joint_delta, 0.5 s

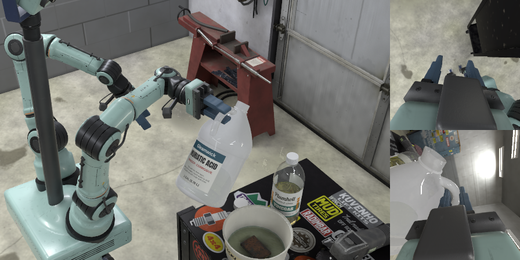R joints -13 -11 10 111 -105 104 10, 289 -388 1359, 18 -98 -3, -5 -4 100, 23. L joints -61 -8 -15 128 -34 47 31, 278 16 1101, 40 -24 -88, -50 -87 1, 59. Torso joints 337. Camera -399 -1193 2138, 47 63 -62, 80 -59 0

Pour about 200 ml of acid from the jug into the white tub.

R524656483356457458729477 L500499500501500500499500
